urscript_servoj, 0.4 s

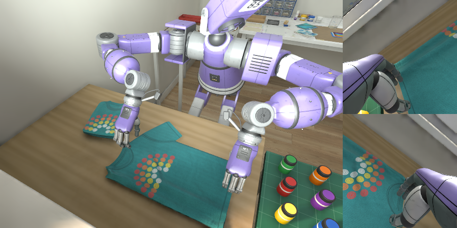R joints 132 54 -99 118 -123 71 -108, 554 -167 844, 0 0 -100, 100 0 0, 44, tips 15 17 124, 21 76 125, 4 76 125, -12 77 122. L joints -46 121 79 119 58 -67 68, 553 203 844, 0 0 -100, -100 -1 0, 44, tips 15 -17 125, 21 -76 125, 4 -76 125, -13 -77 121. Torso joints 277. Base. Camera 913 176 1404, -66 -33 -67, -44 90 -1
servoj([2.3084, 0.9384, -1.7288, 2.0651, -2.1527, 1.2314, -1.8906]) # right
rq_move(138) # right
set_thumb([0.015, 0.017, 0.124]) # right
set_index([0.021, 0.076, 0.125]) # right
set_middle([0.004, 0.076, 0.125]) # right
set_ring([-0.012, 0.077, 0.122]) # right
servoj([-0.7994, 2.1031, 1.3736, 2.0691, 1.0104, -1.1731, 1.1786]) # left
rq_move(138) # left
set_thumb([0.015, -0.017, 0.125]) # left
set_index([0.021, -0.076, 0.125]) # left
set_middle([0.004, -0.076, 0.125]) # left
set_ring([-0.013, -0.077, 0.121]) # left
set_torso([0.277])
set_base([0.000, 0.000, 0.0000])

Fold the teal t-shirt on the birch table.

servoj([2.2743, 0.9774, -1.7389, 2.1568, -2.2098, 1.2484, -1.8314]) # right
rq_move(137) # right
set_index([0.021, 0.077, 0.125]) # right
set_middle([0.004, 0.077, 0.125]) # right
set_ring([-0.012, 0.076, 0.122]) # right
servoj([-0.8517, 2.0553, 1.3825, 2.1637, 0.9468, -1.1927, 1.2315]) # left
set_thumb([0.015, -0.017, 0.124]) # left
set_index([0.021, -0.077, 0.125]) # left
set_base([0.000, 0.000, -0.0001])
